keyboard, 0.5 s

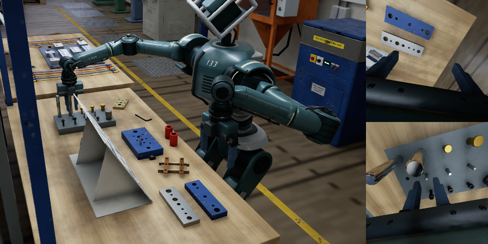R -484 719 1604, 1 100 -1, 90 0 43, 26. L 122 570 971, 0 100 0, 59 0 -81, 110. Base. Camera 809, 2 43 90, 100 -4 0

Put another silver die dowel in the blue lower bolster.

R> f28
